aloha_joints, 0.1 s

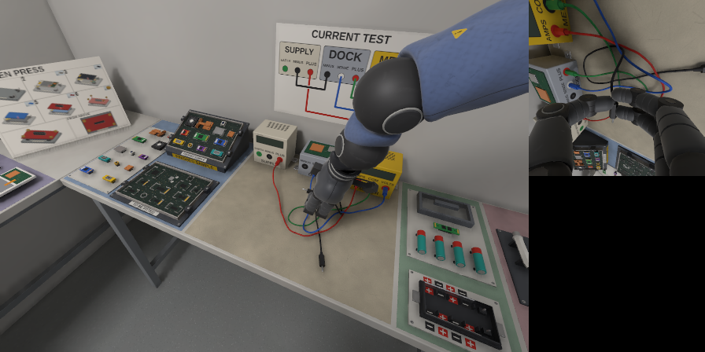R joints 129 12 -116 133 -50 -9 23, 575 118 87, 37 26 -89, -92 -4 -40, 0, tips 0 -17 160, 15 2 160, -15 9 162. Torso joints 564. Camera 130 37 529, 67 36 -65, 47 -88 0
[2.259, 0.204, -2.017, 2.329, -0.865, -0.165, 0.407, 0.00, 0.000, -0.017, 0.160, 0.015, 0.002, 0.160, -0.015, 0.009, 0.162, 0.564]

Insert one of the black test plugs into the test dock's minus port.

[2.229, 0.193, -2.008, 2.276, -0.871, -0.168, 0.689, 0.00, 0.000, 0.001, 0.148, 0.015, -0.009, 0.152, -0.015, -0.007, 0.152, 0.564]
